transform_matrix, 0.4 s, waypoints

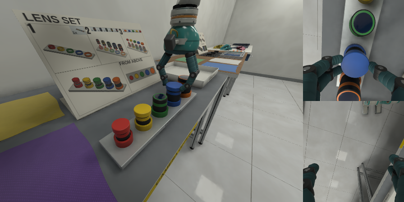R 412 -295 255, 1 0 -100, 0 100 0, 126, tips 0 -75 146, 12 74 147, -12 74 147. L 500 63 84, 1 -1 -100, 24 97 -1, 44, tips 0 35 145, 12 -26 146, -12 -26 147. Base. Head 20 32. Camera 189 31 210, 80 29 -53, 34 -94 0
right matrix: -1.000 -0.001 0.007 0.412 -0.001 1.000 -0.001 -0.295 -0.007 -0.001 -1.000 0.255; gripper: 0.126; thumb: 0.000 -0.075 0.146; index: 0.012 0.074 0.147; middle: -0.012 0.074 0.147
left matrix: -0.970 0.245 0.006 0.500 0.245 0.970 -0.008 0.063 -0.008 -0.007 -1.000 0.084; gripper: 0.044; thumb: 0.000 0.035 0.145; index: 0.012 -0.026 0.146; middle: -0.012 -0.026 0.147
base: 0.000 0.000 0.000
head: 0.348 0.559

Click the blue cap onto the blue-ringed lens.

right matrix: -1.000 -0.001 0.006 0.412 -0.001 1.000 -0.001 -0.295 -0.006 -0.001 -1.000 0.255
left matrix: -0.970 0.245 0.005 0.501 0.245 0.970 -0.007 0.063 -0.007 -0.006 -1.000 0.078; gripper: 0.030; thumb: 0.000 0.013 0.140; index: 0.012 -0.009 0.140; middle: -0.012 -0.008 0.142
head: 0.346 0.558
